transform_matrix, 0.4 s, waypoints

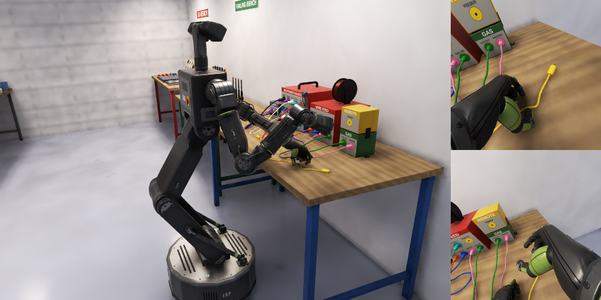R 465 -354 1021, 41 68 -61, 84 -53 -2, 18, tips 15 23 124, 15 71 125, 6 43 74, -10 40 66, -21 39 59. L 427 -264 808, 1 -33 -94, -100 0 -1, 18, tips 17 -24 106, 17 -70 108, 7 -44 74, -10 -41 65, -22 -40 57. Base. Camera -416 -1541 1457, 31 89 -34, 94 -35 -5
right matrix: 0.338 0.845 0.415 0.465 0.505 -0.535 0.678 -0.354 0.794 -0.020 -0.607 1.021; gripper: 0.018; thumb: 0.015 0.023 0.124; index: 0.015 0.071 0.125; middle: 0.006 0.043 0.074; ring: -0.010 0.040 0.066; little: -0.021 0.039 0.059
left matrix: 0.000 -1.000 0.009 0.427 -0.943 -0.003 -0.332 -0.264 0.332 -0.009 -0.943 0.808; gripper: 0.018; thumb: 0.017 -0.024 0.106; index: 0.017 -0.070 0.108; middle: 0.007 -0.044 0.074; ring: -0.010 -0.041 0.065; little: -0.022 -0.040 0.057
base: 0.000 0.000 0.000

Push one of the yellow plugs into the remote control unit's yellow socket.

right matrix: 0.338 0.845 0.415 0.465 0.506 -0.535 0.677 -0.354 0.794 -0.018 -0.608 1.021; thumb: 0.014 0.023 0.124; index: 0.015 0.070 0.125
left matrix: 0.016 -1.000 0.017 0.427 -0.941 -0.020 -0.339 -0.251 0.339 -0.010 -0.941 0.857; index: 0.017 -0.069 0.108; ring: -0.010 -0.040 0.066; little: -0.022 -0.040 0.059
